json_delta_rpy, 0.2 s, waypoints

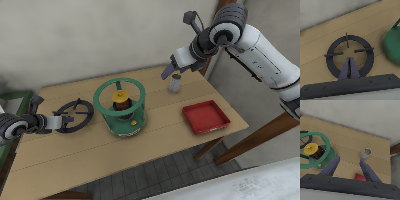R 520 -200 274, 53 14 -84, 26 -97 0, 80. L 543 307 56, 55 -14 -82, -25 -97 0, 5. Base. Head -13 50. Camera 145 -17 585, 63 -14 -77, -22 -98 0

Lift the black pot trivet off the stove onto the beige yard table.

{"right": {"position": {"x": -0.1, "y": -0.2, "z": 0.0}}, "left": {"position": {"x": -1.0, "y": -0.4, "z": -21.6}, "rotation": {"roll": 0.3, "pitch": 0.1, "yaw": 0.3}, "grip": 0.00}, "base": {"forward": 0.1, "left": 0.0, "turn_left": 0.0}, "head": {"pan": 0.1, "tilt": -0.1}}
